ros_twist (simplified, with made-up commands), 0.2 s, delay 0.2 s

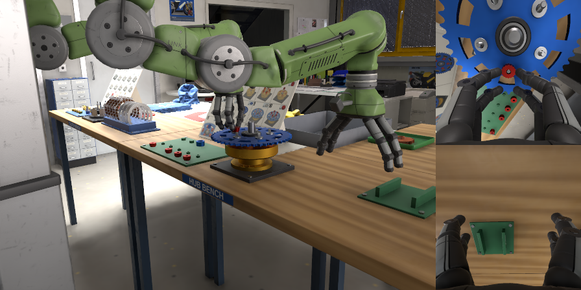R 459 -402 961, 0 -1 -100, 16 99 -1, 126, tips 19 -81 143, 18 80 143, -18 81 143, -18 -81 143. L 506 6 980, 0 0 -100, -97 -26 0, 22, tips 18 19 147, 18 -19 147, -18 -17 146, -18 17 146. Base. Camera -272 -695 1183, 70 67 -25, 69 -72 -3

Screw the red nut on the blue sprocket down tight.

right_twist: {linear: {x: 0.000, y: 0.000, z: 0.000}, angular: {x: 0.00, y: 0.00, z: 0.00}}
right_gripper: {position: 0.126}
right_thumb: {thumb_x: 0.000, thumb_y: 0.000, thumb_z: 0.000}
right_index: {index_x: 0.000, index_y: 0.000, index_z: 0.000}
right_middle: {middle_x: 0.000, middle_y: 0.000, middle_z: 0.000}
right_ring: {ring_x: 0.000, ring_y: 0.000, ring_z: 0.000}
left_twist: {linear: {x: 0.000, y: 0.000, z: 0.000}, angular: {x: 0.00, y: 0.00, z: 0.00}}
left_gripper: {position: 0.022}
left_thumb: {thumb_x: 0.000, thumb_y: 0.000, thumb_z: 0.000}
left_index: {index_x: 0.000, index_y: 0.000, index_z: 0.000}
left_middle: {middle_x: 0.000, middle_y: 0.015, middle_z: 0.000}
left_ring: {ring_x: 0.000, ring_y: -0.015, ring_z: 0.000}
cmd_vel: {linear: {x: 0.000, y: 0.000}, angular: {z: 0.00}}
